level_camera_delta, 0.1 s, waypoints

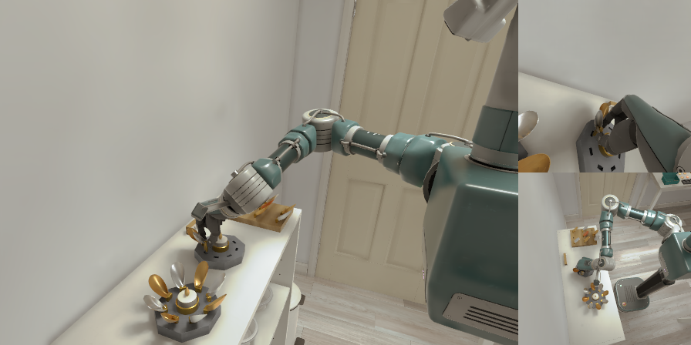R -103 431 645, -8 99 12, -68 -14 72, 2, tips 14 34 124, 16 58 126, 7 45 63, -10 42 56, -22 41 51. Camera 490, 2 36 93, 100 -6 0

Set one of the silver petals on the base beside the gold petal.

R500504500501500502498t502515495i503483493m500500500r500500500l501499500
